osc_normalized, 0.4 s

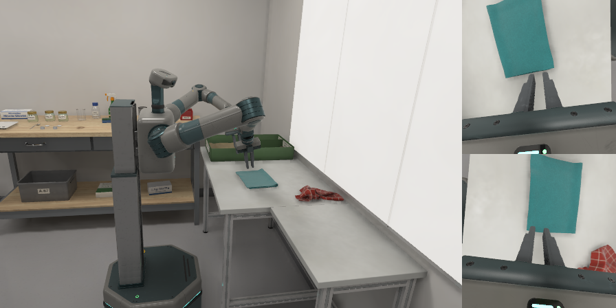R 551 -25 923, 21 28 -94, 98 -2 21, 18. L 550 229 923, 20 -20 -96, -98 1 -21, 18. Base. Camera 78 -1640 1536, 21 93 -31, 98 -20 4

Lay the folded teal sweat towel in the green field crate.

[-0.034, 0.036, -0.012, -0.008, 0.044, -0.196, 0.72, 0.153, -0.045, -0.013, 0.013, 0.035, -0.190, 0.72, 0.000, 0.000, 0.000]
